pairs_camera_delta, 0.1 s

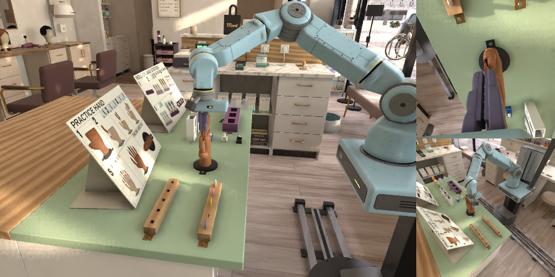R -17 -38 907, -1 95 32, -99 -6 14, 1. Base. Camera 514, 0 -92 -40

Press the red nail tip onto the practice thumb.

position x=+0 y=+5 z=+3 rotation rx=+0.1 ry=+0.0 rz=+0.1 grip=-1 | base forward=+0 left=+0 turn_left=+0.0
